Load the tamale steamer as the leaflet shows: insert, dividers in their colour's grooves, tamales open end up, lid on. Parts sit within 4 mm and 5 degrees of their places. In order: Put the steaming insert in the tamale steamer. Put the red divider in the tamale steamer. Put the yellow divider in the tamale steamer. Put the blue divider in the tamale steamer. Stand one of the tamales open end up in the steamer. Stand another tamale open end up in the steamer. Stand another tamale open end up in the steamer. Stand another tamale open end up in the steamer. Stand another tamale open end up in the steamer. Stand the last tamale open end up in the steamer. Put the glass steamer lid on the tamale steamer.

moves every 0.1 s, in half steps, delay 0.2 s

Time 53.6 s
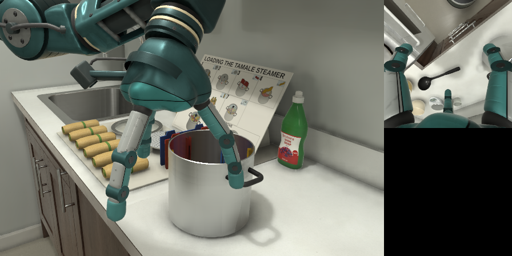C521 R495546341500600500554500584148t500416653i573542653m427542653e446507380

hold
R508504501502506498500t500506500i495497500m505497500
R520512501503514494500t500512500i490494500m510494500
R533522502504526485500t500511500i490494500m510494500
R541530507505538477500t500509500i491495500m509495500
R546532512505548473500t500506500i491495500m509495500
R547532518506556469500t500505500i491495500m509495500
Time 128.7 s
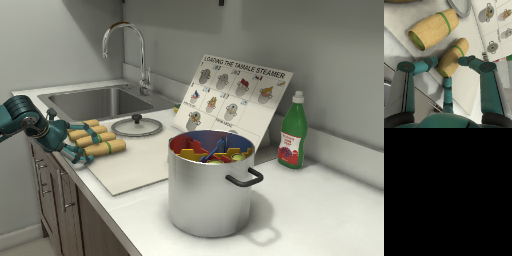C521 R426601478567557547573459446047t500469652i528516652m472516652e346580410

Rt500504500i496497500m504497500
hold
Rt500504500i496497500m504497500
Rt500504500i496497500m504497500
Rt500504500i496497500m502499500
Rt500499500i496497500m500500499
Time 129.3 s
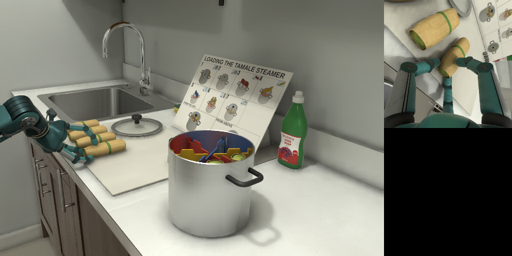C521 R426601478567558547574459446037t500473652i523513653m477514653e346580409

Rt500501500i499500500m502499499
Rt500505498i494497497m508495497
Rt500510496i490494495m513492495
R502498500
R502486502t500509497
R504472503
R509460507i493496497
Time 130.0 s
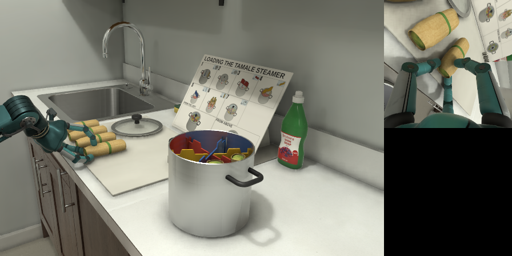C521 R427601478567557547573459446032t500475652i519511652m478513652e347580410

R511454509t500509497m511493495
R511458509i497498499m511492495
R509468507m511492495
R506484503t500510496i496498498m513491494
R502494500t500511495i495497497m513490493
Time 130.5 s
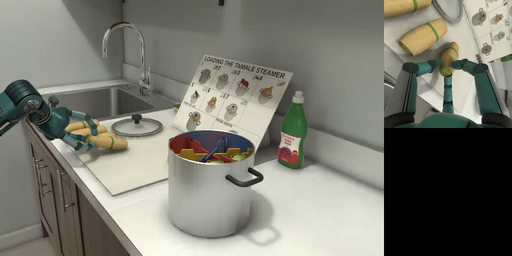C521 R429591480567558547574459446027t500476652i515509650m479512652e354581414

Rt500512495i494496497m514489493
Ri495496497m514489493
R500498502t500514494i492495496m516487491
R507490505495498507500t500518492i487492493m521484487
R513482508490502517500t500519491i486492492m522484486
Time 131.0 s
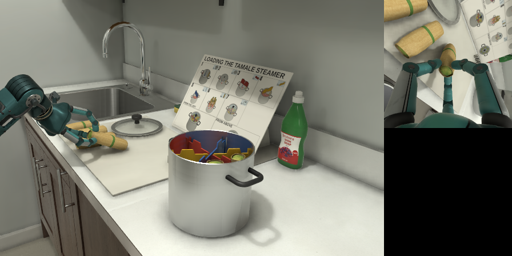C521 R429589480567558547574459446026t500476652i514508650m480512652e355582414

R520474514493514527500m521483486
R522472517498528533500m521483486
R527470521503540536500m521483486
R533470522505546538500i487492493m521483487
R541470521505548538500t499518491m520482487
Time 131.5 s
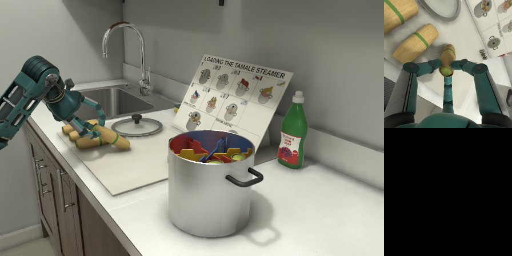C521 R434583484557575534571476434025t500477651i514508650m480511651e373581426

R547472522505550540500i487492493m520482487
R555476517503552540500t499519491i488492493m520482487
R562476510501552540500t499519491i488492493m520482487
R568474499501550538500t499519491i488492493m520482486
R573470488502548534500t499519491i488492493m520481486
